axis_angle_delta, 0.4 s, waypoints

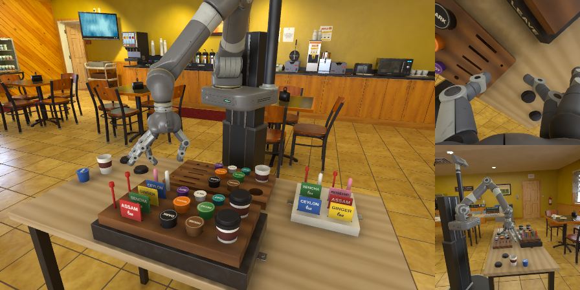R 503 95 108, 0 1 -100, 87 -49 -1, 68, tips 0 -47 176, 30 124 157, 0 45 178, -30 124 157. Base. Camera 1004 790 478, -70 -62 -36, -67 74 1

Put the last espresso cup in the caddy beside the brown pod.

position: 5.7 -13.0 0.1; rotation: -0.19 -0.07 0.98 2.3; gripper: 6.8; thumb: 0.0 0.0 0.0; index: 0.0 0.0 0.1; middle: 0.0 0.0 0.0; ring: 0.0 0.0 0.0
base: 0.0 0.0 0.0
